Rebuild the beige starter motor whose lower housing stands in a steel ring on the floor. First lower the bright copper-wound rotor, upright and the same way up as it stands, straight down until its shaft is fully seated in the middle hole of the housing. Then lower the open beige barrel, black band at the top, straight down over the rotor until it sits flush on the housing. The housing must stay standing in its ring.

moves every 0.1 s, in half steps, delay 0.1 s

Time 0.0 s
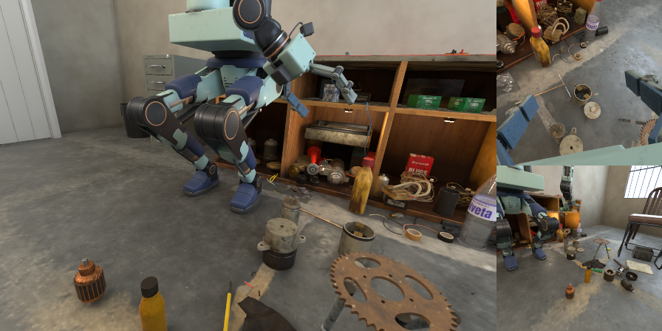C520 R550517398574566515546467418138e495383385

hold
R490504493500504500500
R479508482503512500496
R463516467506522499500
R449522454507530500495
R438526446507536500500
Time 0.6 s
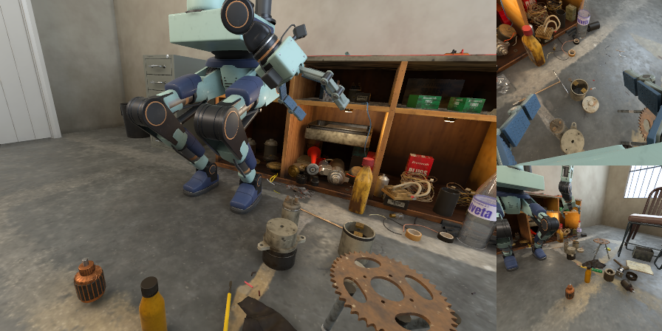C520 R544520393575566508536469412132e492385382

R434528445507538500500
R431528445508538499500
R433528447508536499495
R431528448507538500500e458528486
R429528449507538500500
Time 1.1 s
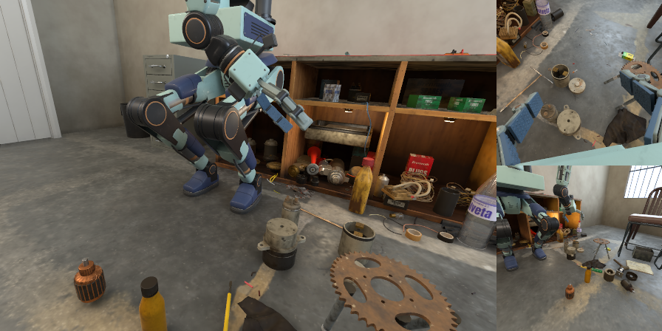C520 R527527378574566487504476403126e478394376

R429530451509538502500
R426530452509538502495
R427530457507536500500
R424530458507538500500
R425530460507538500500
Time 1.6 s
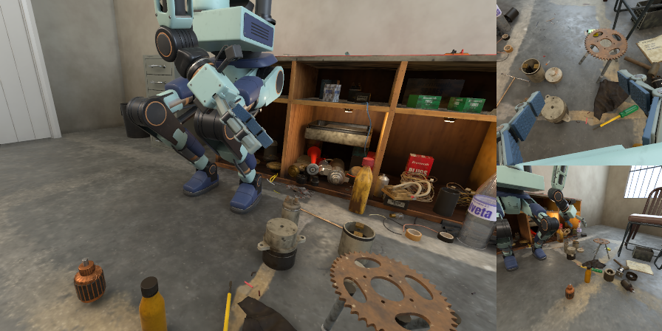C520 R507536365566568467470484406121e465401373

R423530462507538500495
R420532467510538500500
R420530470509538502500
R417530474507538500500e466524502
R417530480507538500495e465524503
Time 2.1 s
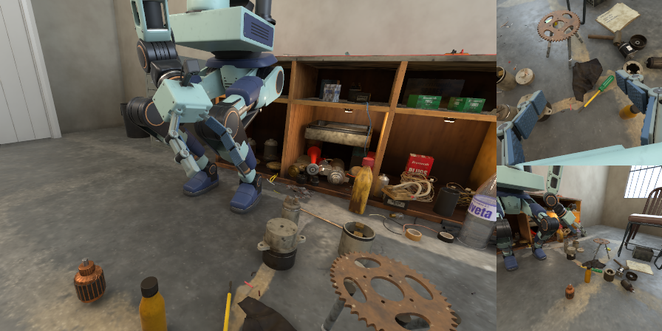C520 R485544356552571452439491421116e452407373

R414532485509538502500e461520505
R413532492509538502500e460520507
R413530499507538500500e458522509
R412530506507538500495e464520508
R416528512509538502500e464520511
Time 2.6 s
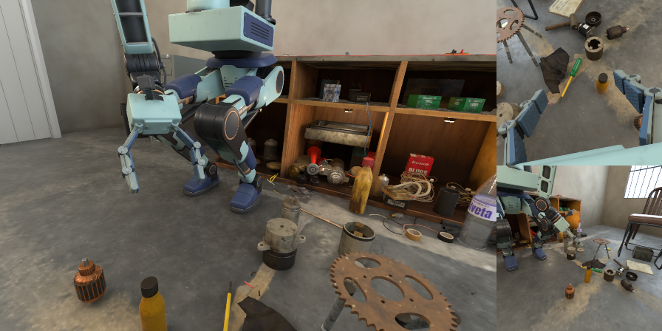C520 R462552354533575442415496447110e441413375

R416528519510538500500e463520512
R414528520508538499500
R417528520507536500495
R417536520509538502500
R421542518509538502500
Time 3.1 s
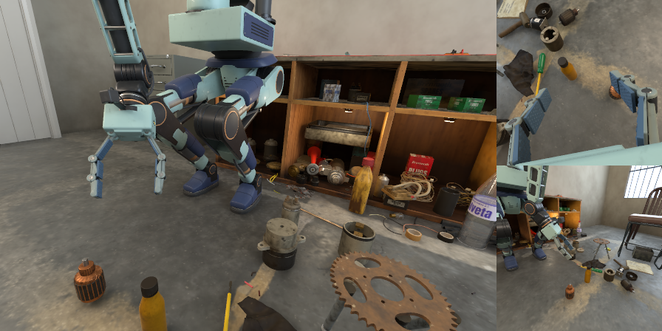C520 R439560359512579440402500479101e431419378

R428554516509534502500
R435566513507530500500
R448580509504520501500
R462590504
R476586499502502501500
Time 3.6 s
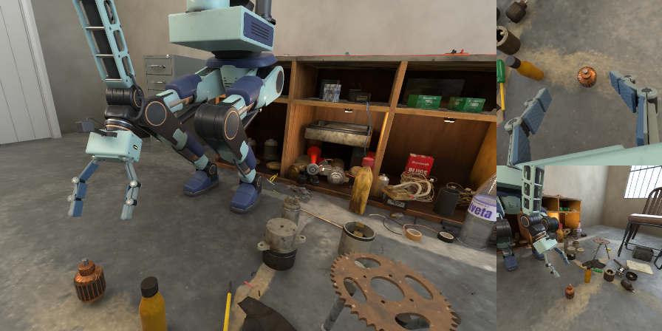C520 R422578362498583444400500505101e424432383

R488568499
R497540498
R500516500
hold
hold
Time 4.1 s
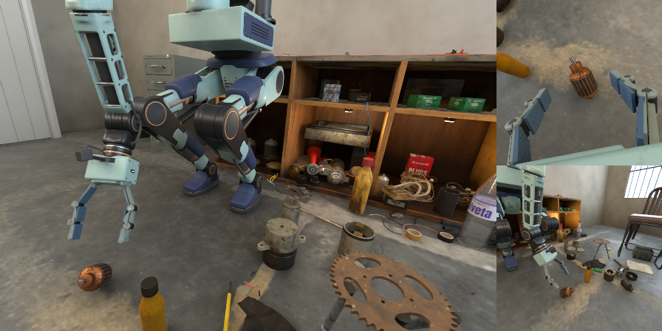C520 R419591362497583444400500505101e423446386

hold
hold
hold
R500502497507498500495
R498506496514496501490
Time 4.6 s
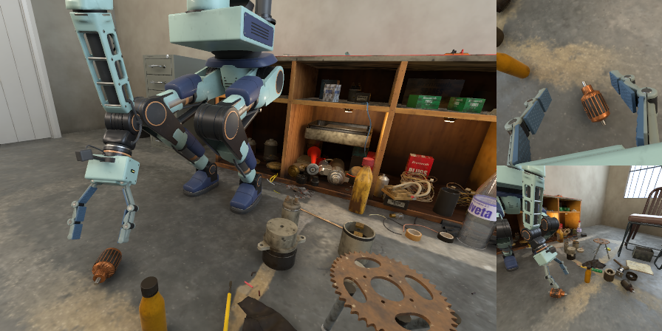C520 R419591362497583445400500505101e423446386

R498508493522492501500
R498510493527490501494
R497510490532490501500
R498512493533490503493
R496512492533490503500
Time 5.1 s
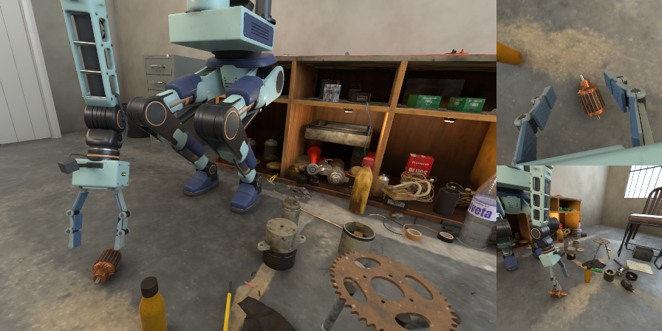C520 R419593360500594465400499497083e426441383

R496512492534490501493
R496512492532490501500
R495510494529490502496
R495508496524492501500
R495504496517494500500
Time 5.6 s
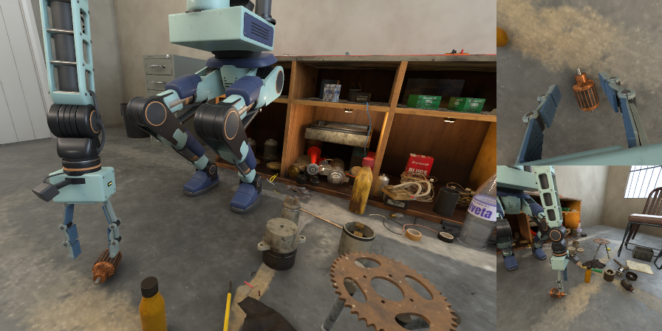C520 R418596357500600494401499487069e421442386

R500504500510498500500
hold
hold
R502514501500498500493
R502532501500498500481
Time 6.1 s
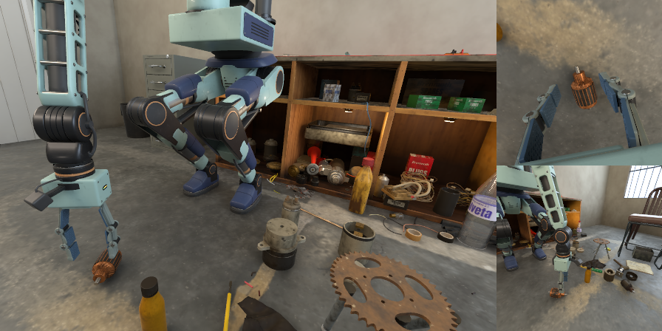C520 R417597357500600500401500486069e419445388

R502548501
R500556500500500500484
R501552498
R500542500499500502497
R501532498
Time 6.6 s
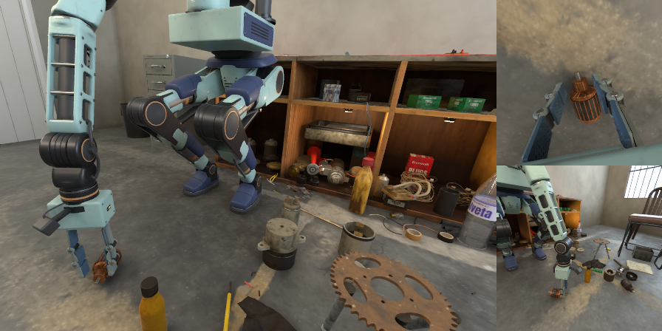C520 R418610357500600501401500485046e421459393

R501526498
R500514497
R500506500
hold
R502500501500498500479
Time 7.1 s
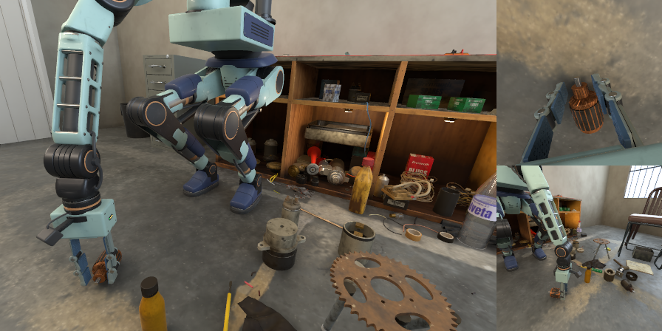C520 R418615357500600500401500485045e424466396

hold
hold
hold
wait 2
R500500500500502500497
hold
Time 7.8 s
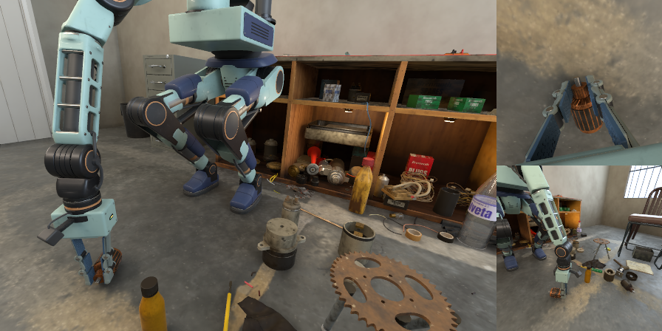C520 R418614357499600500401499484026e424466396

hold
hold
hold
R500494503498500499500
R498488506
R497480510497500498500
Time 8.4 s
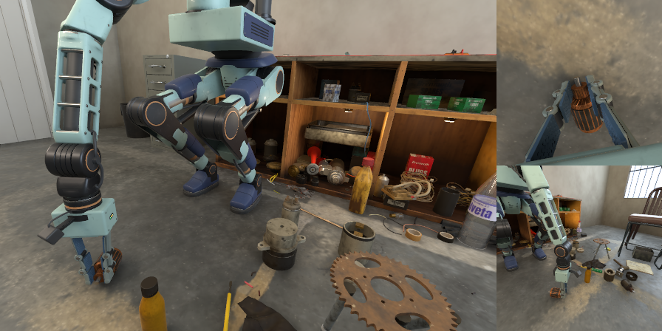C520 R418614357500600499401500485026e423465395

R494476511496500499500
R494472515497500500500
R494470515497500500500
R494470518497500500500
R493470520496500499500
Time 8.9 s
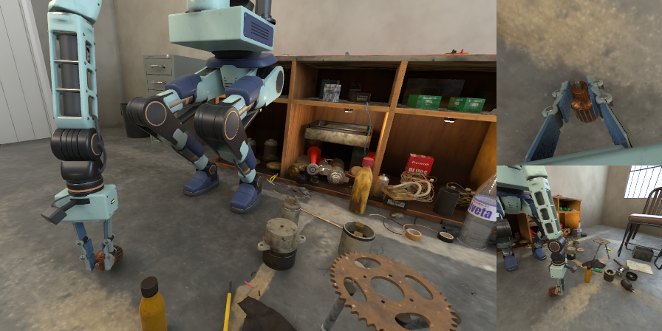C520 R417607361501600495401500485026e419455393

R493472522
R493476522497500500500
R495480524497500500500
R493482525497498500500
R493484522498500499500
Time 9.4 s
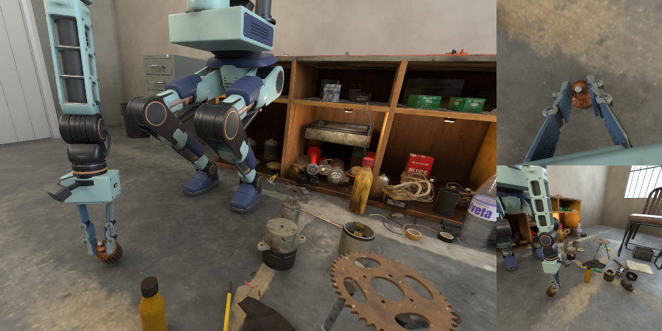C520 R415601368501600491401500485026e418446389

R496486519498500499500
R496490512
hold
hold
R500498500
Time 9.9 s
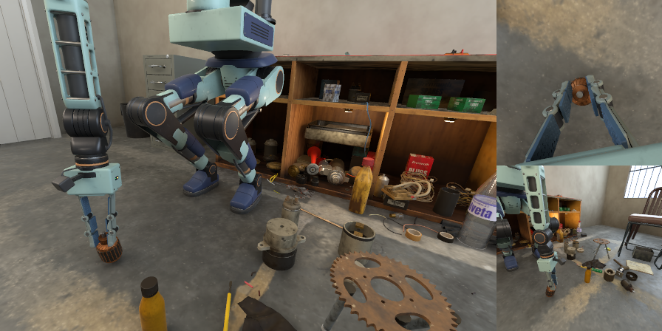C520 R414599371502599490401500485026e417443389

R500498500499500502500
R500496510490500500500e508500493
R498494519481500498500e506502495
R498494523478500499500e508508496
R498496519477500498500e499514504
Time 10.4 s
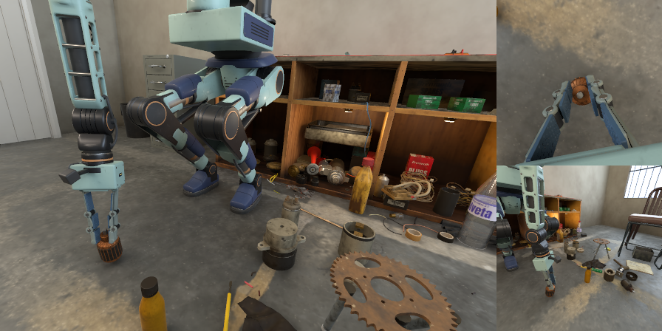C520 R414599374503598480401499485026e419442388

R497498520478500496500e492520511
R497498520480500497500e485522516
R499498514488500499500e488514513
R501498506497500500500
hold
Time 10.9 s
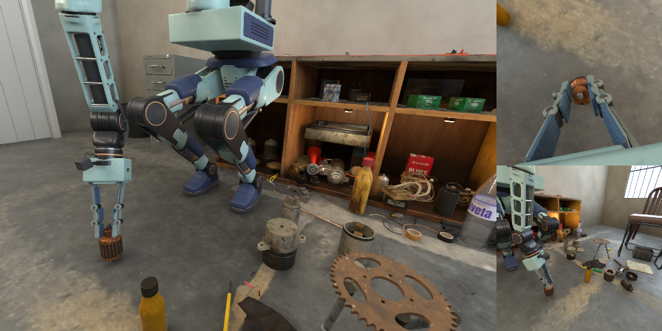C520 R413598378504593464401499485026e417446390

hold
R500500493507500500500
R501500488513500500500
R499500492510500500500
hold
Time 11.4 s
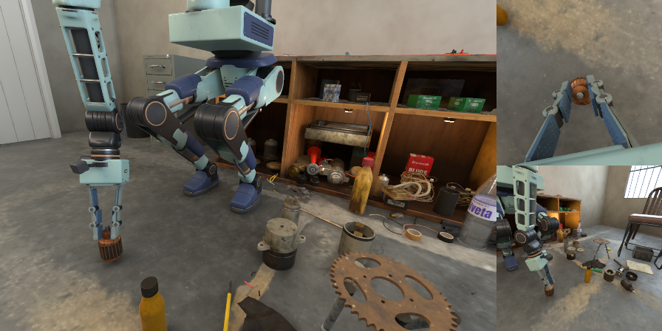C520 R414599376504595469401500485026e418445389

hold
R500502500500500500540
hold
hold
hold
hold
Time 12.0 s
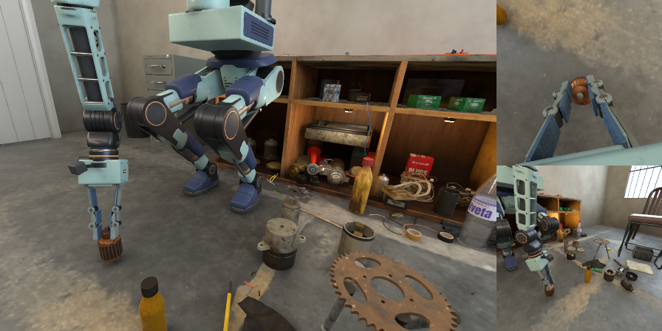C520 R413599376504595470401500485026e418445389

hold
hold
hold
hold
hold
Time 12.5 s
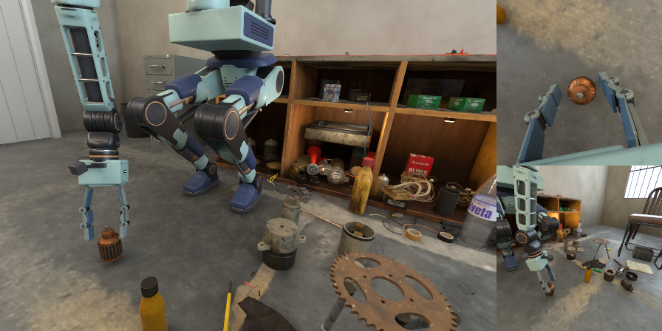C520 R413599376504595470401500485066e418445389

R500508503494496498512
R499516504487494498500
R498524506482492497500
R498530506478490496500
R498534509476488495500
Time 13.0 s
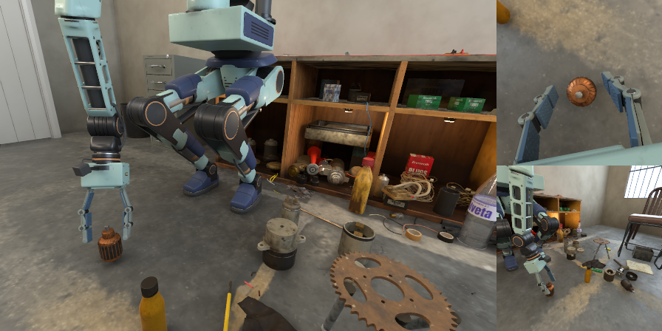C520 R413602377507593463402500481078e415450393

R498532509476488495500
R498526506481490496500
R499520504485492496500
R499512502
hold
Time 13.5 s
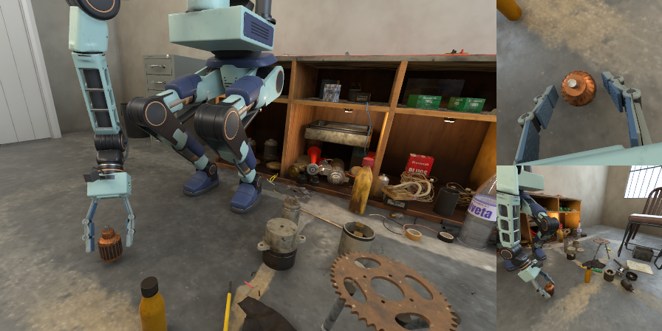C520 R413610379516584447404500471078e411464405

hold
R502500501500500500460
R500500500500500500460
R500500500500500500460
R500500500500500500460
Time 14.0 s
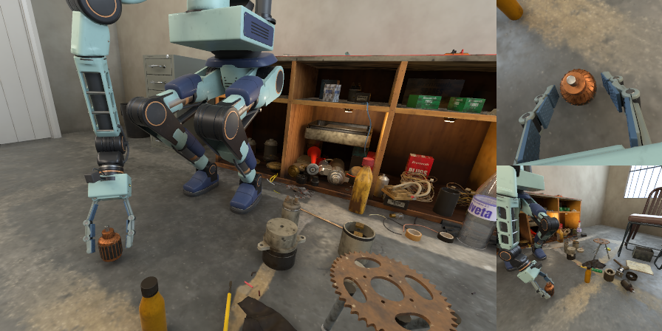C520 R413610379516583447404500471072e411465406

R500500500500500500460
R500500500500500500490
R500500500500500500490
R500500500500500500490
hold
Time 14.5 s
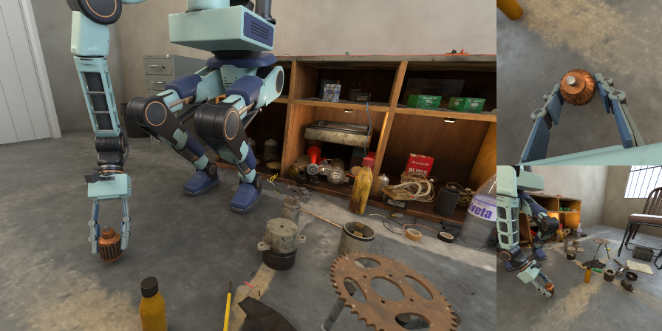C520 R413610379516583447404500471052e411465406

hold
R507478500500492500500
R516452502500484500500
R524422498498474499500
R534404501498466499500
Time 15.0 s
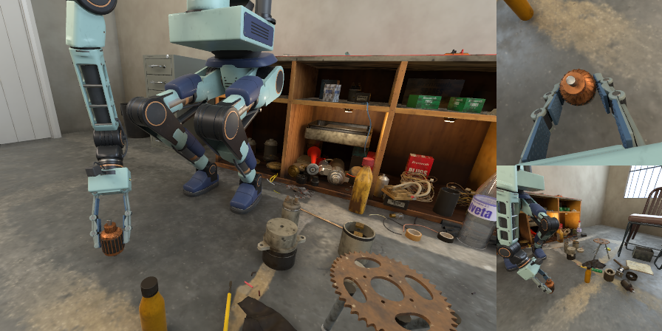C520 R415604379520583449407500463052e410461403

R543396500498462499500e510410447
R553398500498462499500
R564406498500462497500
R574414498500460497500
R586426495498460499500
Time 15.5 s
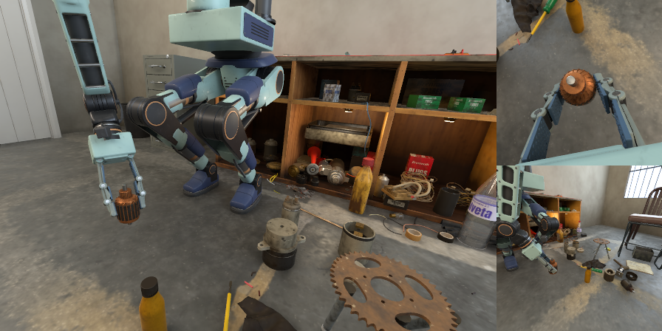C520 R429579380537583459425500434052e413437390

R598440494498460499500e561444456
R605462494500462500500e569466459
R608480494501462498500
R611490496500462497500
R611494496498460499500
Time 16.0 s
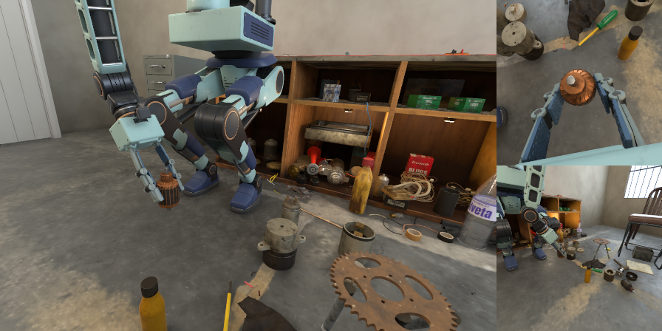C520 R456568378549583475454500411052e430424379

R611496499498460499500e581494473
R610496503500462500500e585498477
R608496509500462500500e584494481
R609496512498462499500e584496486
R608496516500464497500
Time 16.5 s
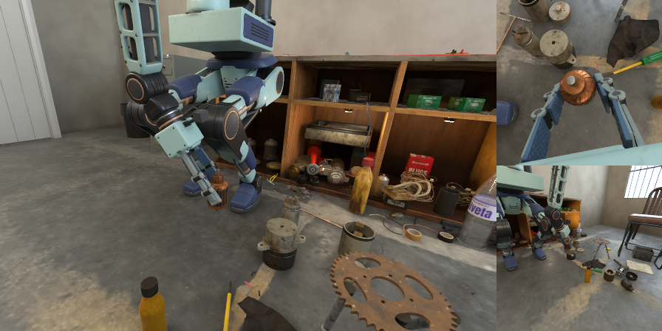C520 R487568379555583494489500401052e452423372

R608496519501464498500
R606498520500462500500
R608500524498462499500
R605508524498466499500
R594518521500472500500
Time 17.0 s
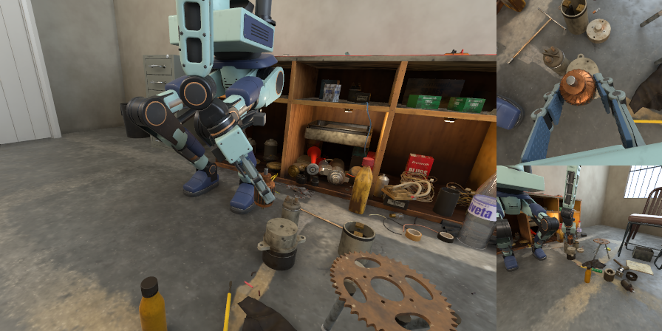C520 R516569385554583513524500403052e475422371

R568528513501484498500e560532513
R541532509e533538510
R516520502498500499500
hold
hold
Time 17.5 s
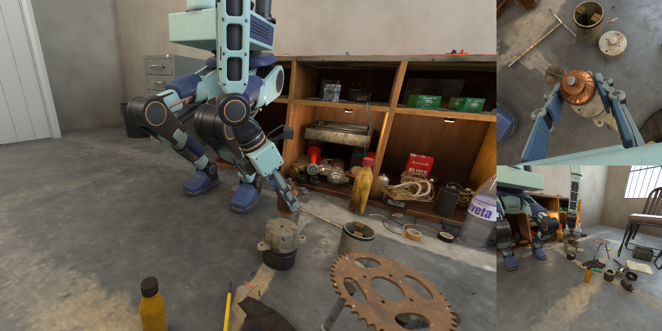C520 R530575388553583519534500406052e489430374

hold
R498498499
hold
R495504496
R492514491
R490522490
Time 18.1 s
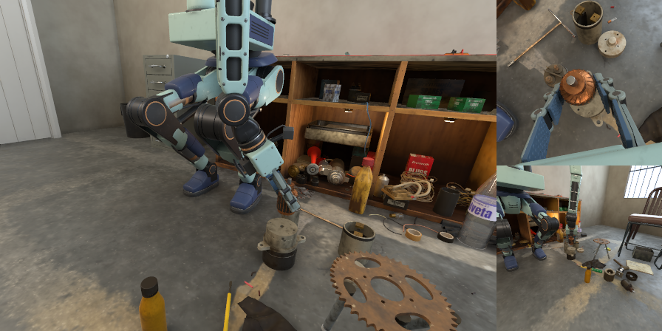C520 R529576388553583519534500406052e488430374

R492526494
R495518496
hold
R498498499
hold
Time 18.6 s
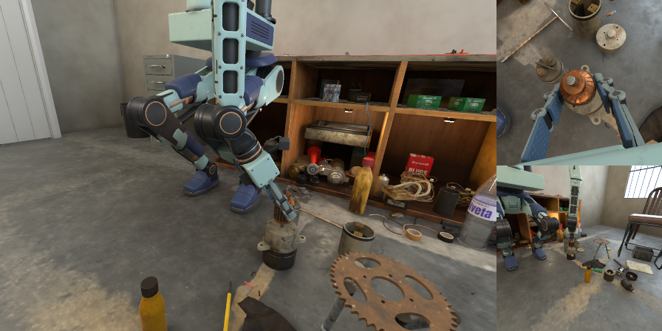C520 R528581386553583519534500406052e488435375

hold
R500498500
R501502498
R500504500
R500504500
R500506500
